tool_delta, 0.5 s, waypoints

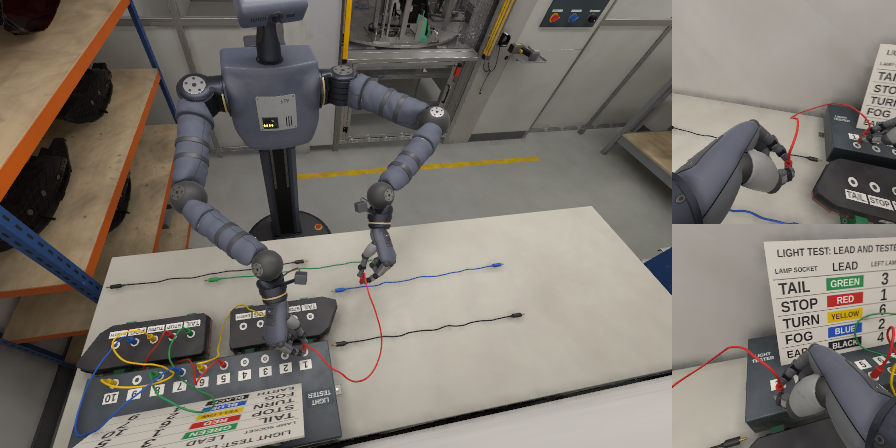R -36 775 208, 57 80 -20, -34 0 -94, 1, tips 13 36 124, 16 59 126, 7 45 63, -10 43 56, -22 41 51. L 121 726 379, -47 80 -39, -64 0 77, 1, tips 14 -36 124, 16 -59 126, 6 -45 63, -10 -43 56, -22 -41 51. Base. Camera 908, 5 79 61, 100 -6 0

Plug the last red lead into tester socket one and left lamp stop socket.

R494499509500500500499t501508498i501491497m500500500r499500499l500500500 L500500500500500500499t502491497i502509497m500500500r500500500l500500500 B500500500
